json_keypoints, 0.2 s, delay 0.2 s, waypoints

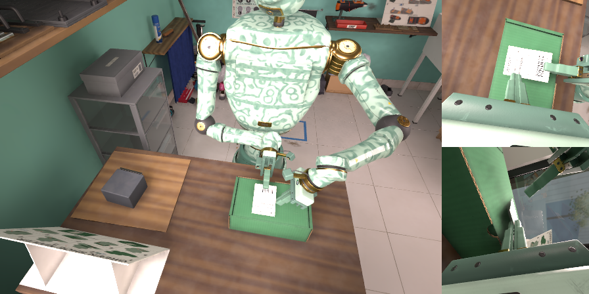R 454 34 106, 99 2 -14, 14 0 99, 0. L 532 84 144, 1 -50 -86, -100 -2 0, 0. Base. Camera 1018 1 838, -70 -16 -70, -21 98 -1
{"right": {"points": [335.1, 32.2, 123.0, 452.5, 34.3, 96.3, 455.3, 34.4, 116.1]}, "left": {"points": [530.7, 144.5, 248.0, 522.1, 83.9, 144.3, 542.1, 84.2, 144.4]}, "base": [0.0, 0.0, 0.000]}

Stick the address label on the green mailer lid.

{"right": {"points": [335.4, 32.0, 123.4, 452.8, 34.2, 96.8, 455.6, 34.3, 116.6]}, "left": {"points": [540.2, 94.2, 210.8, 531.4, 33.9, 106.9, 551.4, 34.0, 107.1]}, "base": [0.2, 0.0, 0.000]}
